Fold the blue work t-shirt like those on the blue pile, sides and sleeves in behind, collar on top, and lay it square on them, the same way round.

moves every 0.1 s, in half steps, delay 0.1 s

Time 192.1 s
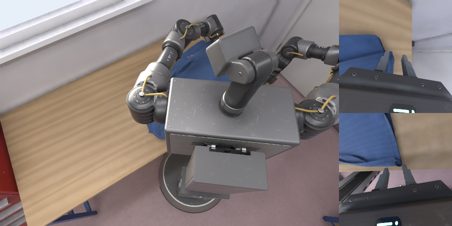C566 R622749396476595479582532547036e674653370 L566737486519578560587459526035e508657409

R499484502506500496500 L495464487492498503500
R497488501507500495500 L489464477488496506500
R497492501508500493500 L480462464486494506500
R496492500508500493503 L472460453484494506500
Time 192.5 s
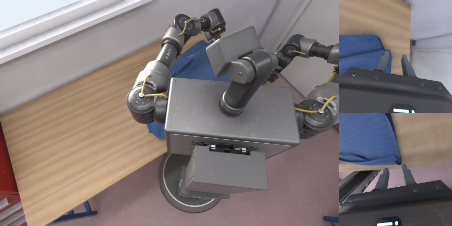C566 R622747396478596482583528549036e674651369 L565731483517581556588461529035e507652410

R492492498508500493500e497488505 L466458446484494506500
R492492498508500493500 L461460439484494506500
R492494498508500493500 L457462433483494507500
R493496497508500493500 L457466433483494507500
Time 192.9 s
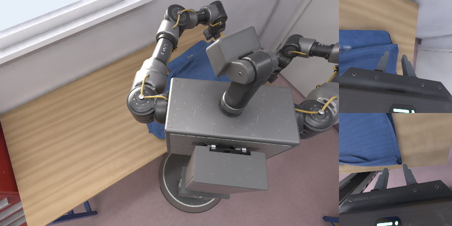C566 R621745396483598488584520550039e674649369 L558722471511587547587469537035e497641413

R495496497508500493500 L459470433483494507500
R495498497506500492500 L457476433484496506500
R492500498505500494500 L456480434484496506500
R492500498505500494500 L459484433483498503500e466464501
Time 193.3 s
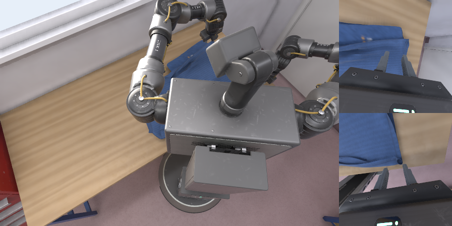C566 R620745396488599493585514551039e673649371 L550717459506592539587476543035e489635414

R493500497503500493500 L461486434483498503500e468456498
R495502496503500493500 L460486432483498503500e464454496
R495502497503500493500 L457488428483498503500e467458495
R493504497505500494500 L454490426483496503500e466454492
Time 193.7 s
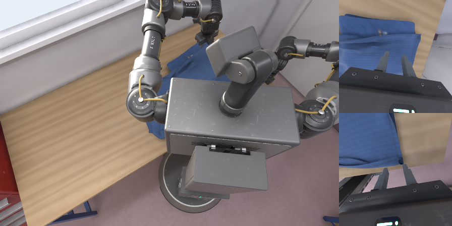C566 R619745395493600496586509551039e671648373 L542714446504596529587482546035e483627413

R492504498505498494500 L453492424483498503500e464456491
R493504497503500493500 L453494424483498503500e459468493
R493504497503500493500 L456496425483498503500e460482496
R495506497503500495500 L461498434486498502500
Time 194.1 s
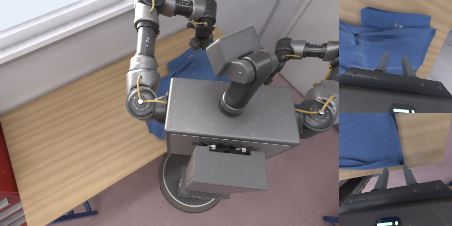C566 R617746395497600498586503551039e668649375 L533712431502598519587489549035e475620412

R496506498502500496500 L470498452488498501500
R498504499 L481500466
R498502499501500498500 L491500482495500502500
hold
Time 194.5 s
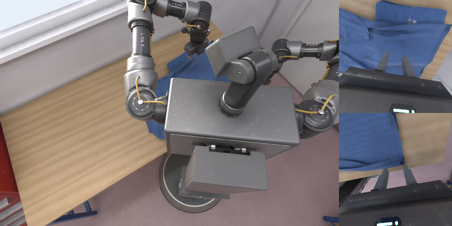C566 R616747395500600500586501551039e667649376 L528712423501599513586492550035e471620412

hold
hold
hold
R498504499
R498508499
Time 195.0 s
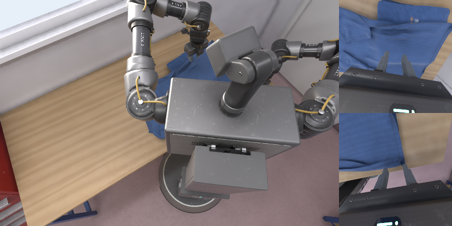C566 R616747395500600500586500551039e667649377 L528712422501599512586493550035e471620412

R496516498
R496522498
R495526497
R494526499500500500497
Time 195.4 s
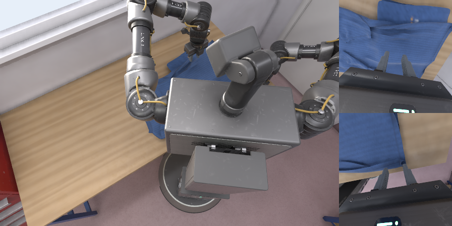C566 R616750394500600500586500551039e666651377 L528712422501599512586493550035e471620412

R494526499500500500497
R496524500
R496520498
R496514498
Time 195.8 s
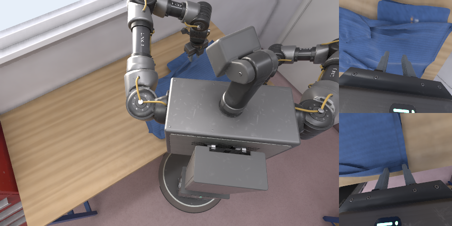C566 R615755394500600500586500551036e664656378 L528712422501599512586493550035e471620412

R498508499
hold
R500500500
hold
